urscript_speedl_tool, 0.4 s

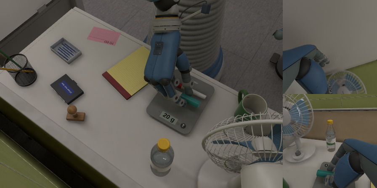R 121 746 426, 45 84 -29, -58 3 -82, 6, tips 26 51 198, 29 95 200, 11 72 101, -19 69 90. L 418 537 420, -66 -4 -75, -73 -23 65, 154, tips 27 17 196, 37 -167 199, 7 -168 200, -22 -169 194. Camera 826, -2 86 50, 100 3 0

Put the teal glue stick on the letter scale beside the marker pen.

speedl(in_tool([-0.042, -0.005, 0.028, 0.00, -0.02, -0.01]), a=5) # right
rq_move(255) # right
set_thumb([0.002, -0.005, 0.000]) # right
set_index([0.000, 0.004, 0.002]) # right
set_middle([0.000, 0.000, 0.000]) # right
set_ring([0.000, 0.000, 0.000]) # right
speedl(in_tool([-0.001, 0.000, 0.001, 0.00, 0.00, 0.00]), a=5) # left
rq_move(0) # left
set_thumb([0.000, 0.000, 0.000]) # left
set_index([0.000, 0.000, 0.000]) # left
set_middle([0.000, 0.000, 0.000]) # left
set_ring([0.000, 0.000, 0.000]) # left
